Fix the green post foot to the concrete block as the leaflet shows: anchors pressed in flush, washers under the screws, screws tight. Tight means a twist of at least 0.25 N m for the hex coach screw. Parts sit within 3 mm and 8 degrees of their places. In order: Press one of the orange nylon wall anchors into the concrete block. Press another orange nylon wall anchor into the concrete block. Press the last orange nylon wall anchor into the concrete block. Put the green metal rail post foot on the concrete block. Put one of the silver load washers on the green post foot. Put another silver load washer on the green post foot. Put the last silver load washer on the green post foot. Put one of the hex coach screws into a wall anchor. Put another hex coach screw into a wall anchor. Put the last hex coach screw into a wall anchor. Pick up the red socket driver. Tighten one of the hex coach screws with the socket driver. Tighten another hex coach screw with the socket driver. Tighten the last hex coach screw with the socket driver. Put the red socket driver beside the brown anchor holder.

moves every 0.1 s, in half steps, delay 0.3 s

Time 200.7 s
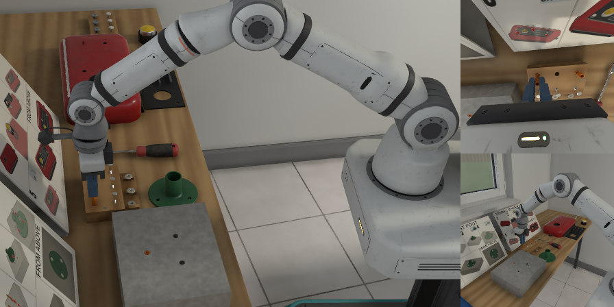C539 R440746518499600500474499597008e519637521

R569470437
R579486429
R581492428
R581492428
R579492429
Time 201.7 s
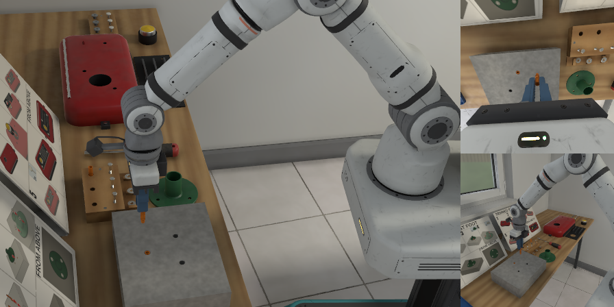C539 R472731490498600500474499597008e540612508

R559512447
R541526464
R520534482
R505528495
R500516500
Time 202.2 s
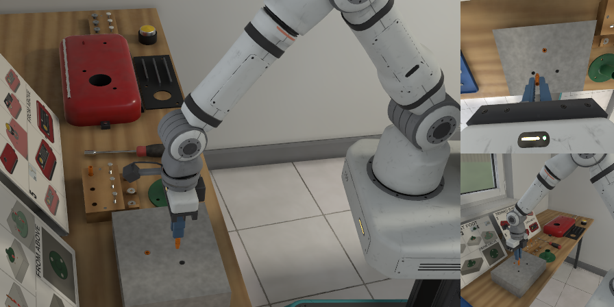C539 R488730475498600500474499597008e550606500

hold
hold
hold
R500512500
R500526500500498498500
R500538500
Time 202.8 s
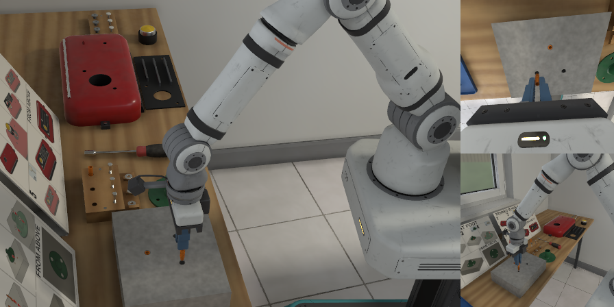C539 R491736473499600500474500597008e549607498

R498544500
R500544500
R500540500
R500524500
R500510500
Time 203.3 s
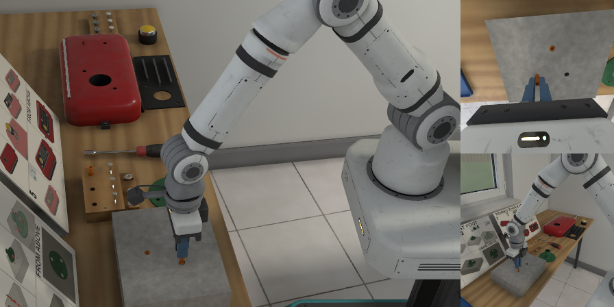C539 R491741472500600500473500596008e545611496

hold
hold
R500500500500500500510
R500500500500500500508
hold
hold
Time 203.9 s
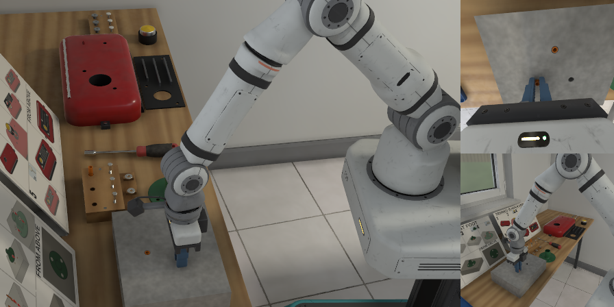C539 R491748472500600500473500596008e542614495

R502498500
R502490500
R500484500500500500483
hold
R500496500
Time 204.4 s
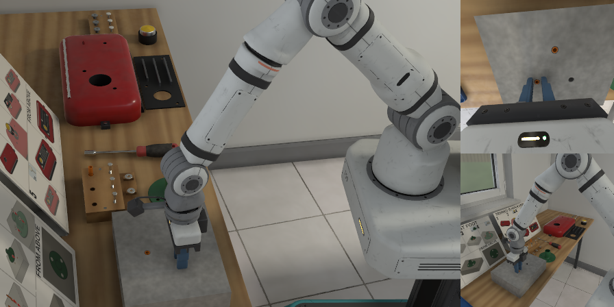C539 R491748472500600500473500596016e542614495

hold
hold
R500508500
R500518500
R500526500
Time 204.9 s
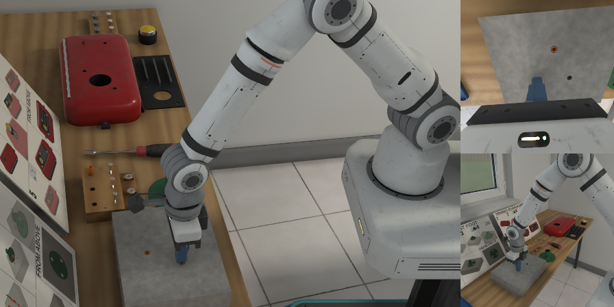C539 R491746472500600500473500596000e543613495

R500522500
R500520500
hold
hold
R500502500
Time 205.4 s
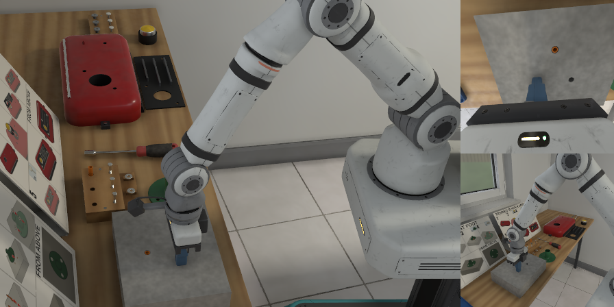C539 R491748472499600500473500596000e542615495

R500484502
R492462508
R483446523
R461462549
R441486573
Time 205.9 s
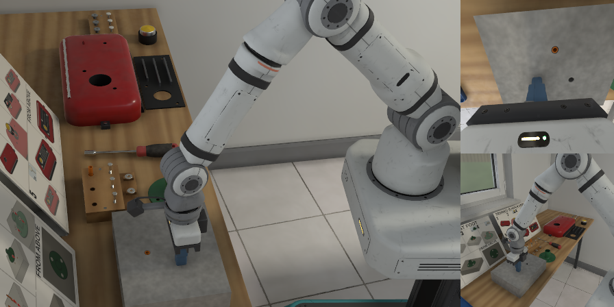C539 R491748472500600500473500596000e542614495

R429502589
R427504592500500500525
R425504592
R425504592
R425504592
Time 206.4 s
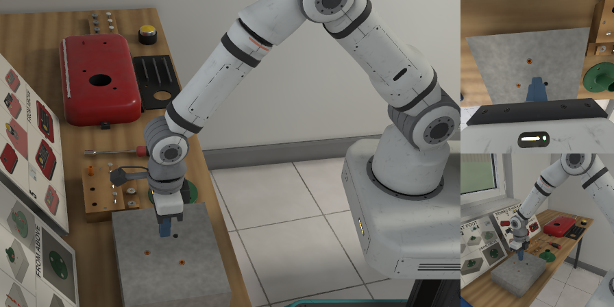C539 R480741486500600500473500596000e540613504

R427504592
R427504592
R427506592
R427504592
R427504592
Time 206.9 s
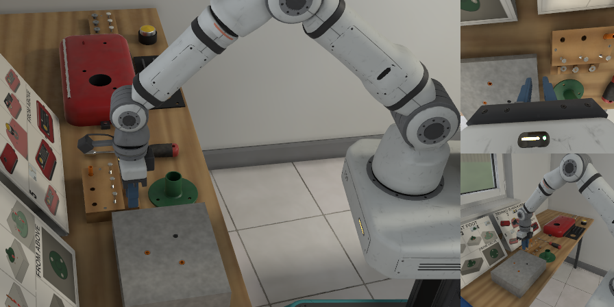C539 R461742509500600500473500596025e530621516

R427504590
R430508587
R447524566
R466540544
R484546519
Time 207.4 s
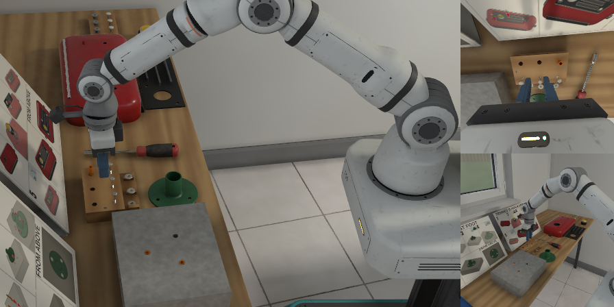C539 R442743533500600500473500596025e521634528

R494540507
R500526500
hold
hold
hold
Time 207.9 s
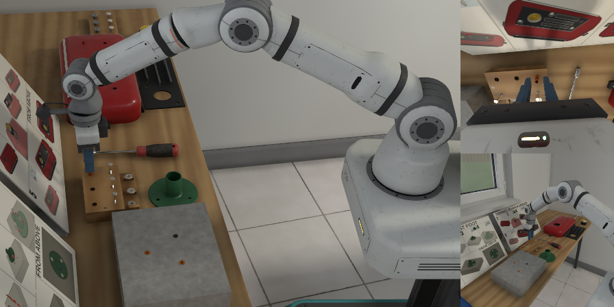C539 R434752543500600500474500596025e515647534

hold
R500500500500502500475
hold
hold
hold
hold
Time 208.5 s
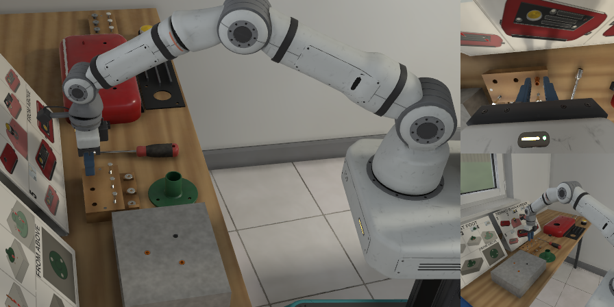C539 R434753543500600500474500597025e515647534

hold
R500496500
R500480500500498500500
R500460500
R502432498
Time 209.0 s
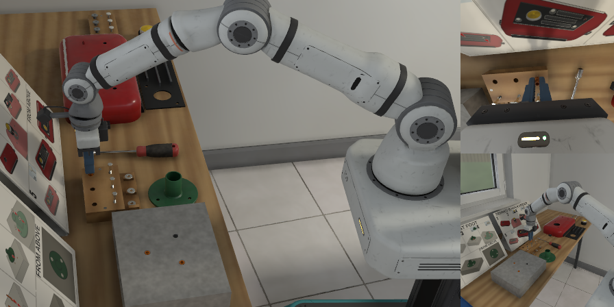C539 R434753543500600500474500597008e515647534

R510416494
R528420473
R550440451
R568466433
R576482424
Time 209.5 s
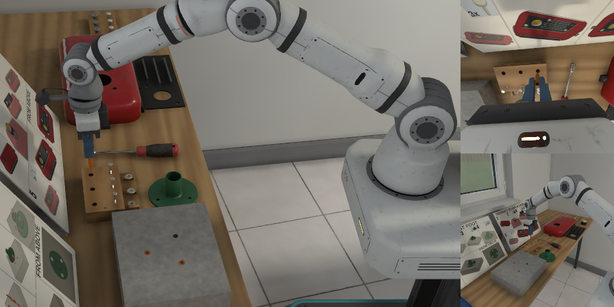C539 R435739542499600500474499596008e518640533

R581492419
R581492419
R581492419
R581490419
R581492419
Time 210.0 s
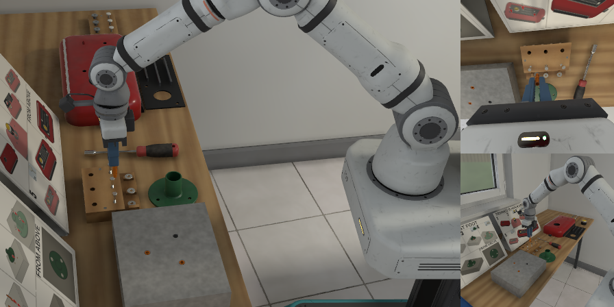C539 R451732526499600501474499596008e529622525

R581492419
R581492421
R578492423
R568504433
R553516446
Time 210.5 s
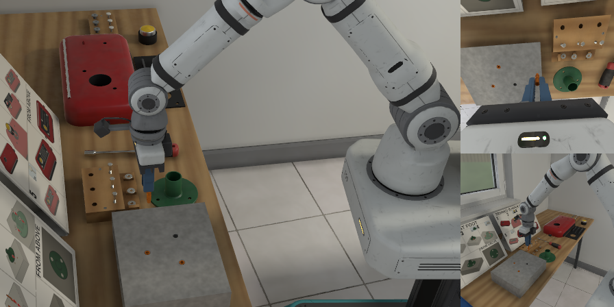C539 R473730504499600501474499596008e541610515

R532530468
R513534487
R505524497
R500510500500502502500
R500500500
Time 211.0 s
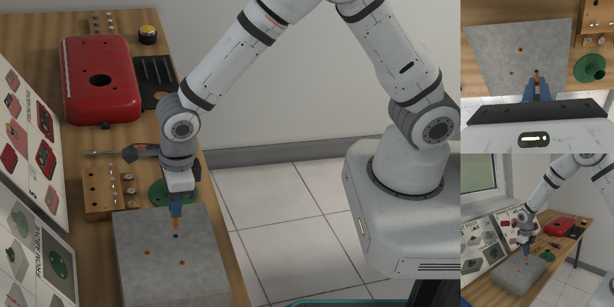C539 R487734490500600500473499596008e548605507

hold
hold
hold
R500512500
R498526500
R498540500
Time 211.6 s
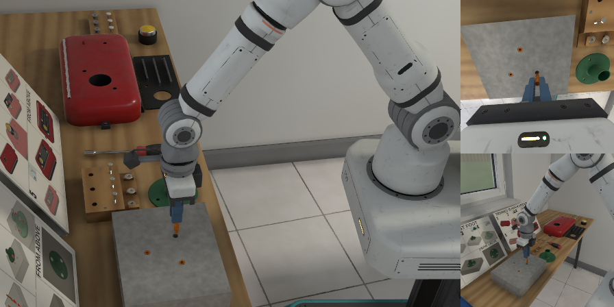C539 R487736490499600500474500597008e547607507

R500542500
R502544500
R500540500
R500526500
hold
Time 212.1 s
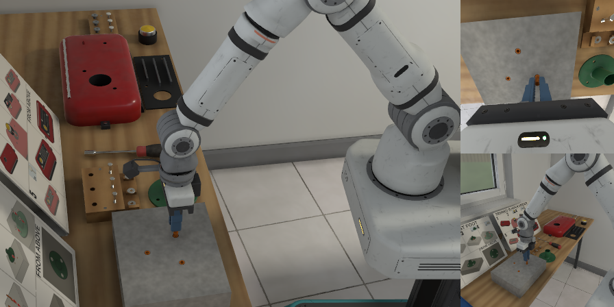C539 R486743490499600500474500597008e543610506

hold
hold
hold
R500500500500500498510
R500500500500500500508
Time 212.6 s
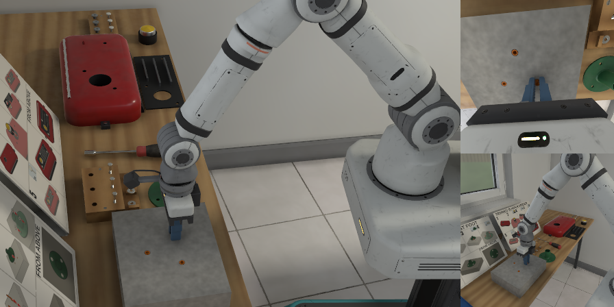C539 R486748490499600500474500597008e540613505

hold
hold
hold
hold
R500496500
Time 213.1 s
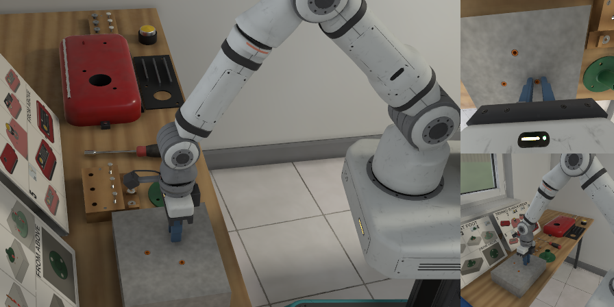C539 R486748490499600500474500597016e539613505

R500488500
R500486500500500500483
hold
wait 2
R502498500
hold
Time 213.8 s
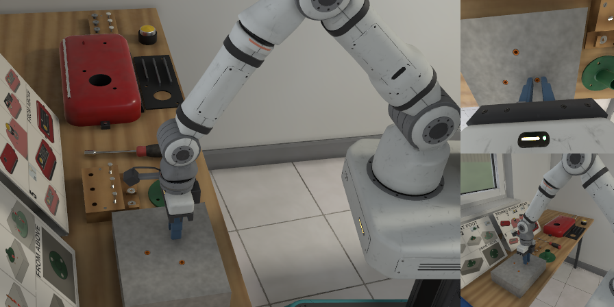C539 R486746490499600500474500597014e541612505

R500504500
R500514500
R500522502
R500524502
R500520500
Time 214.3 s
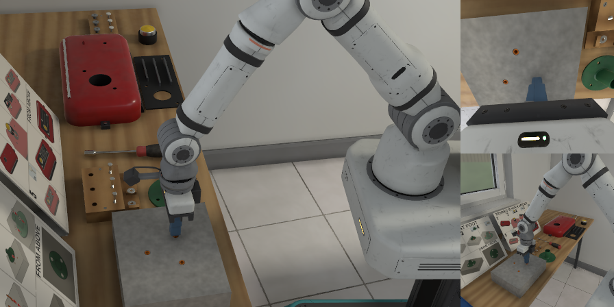C539 R486746490499600500474500597000e541612505

R500522500
hold
hold
R500506500
R500490502
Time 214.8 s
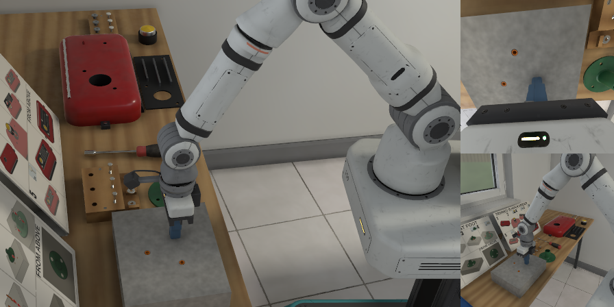C539 R486748490499600500474500597000e539614505

R498468508500498500500
R498450520500494500500
R496460548500488500500
R492480576500482500500
R487494595500478500500
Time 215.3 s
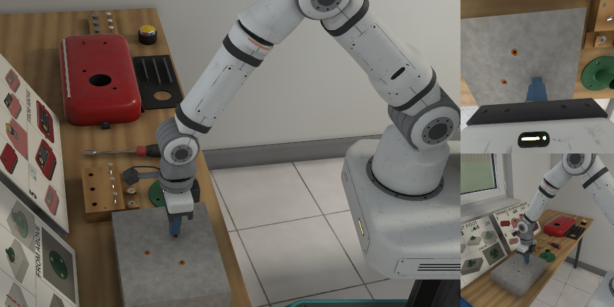C539 R486745491500600500473500596000e541612505

R488498604500476500540
R487502606500474500540
R487502606500474500540
R487500606502476500540
R488502602502476500540
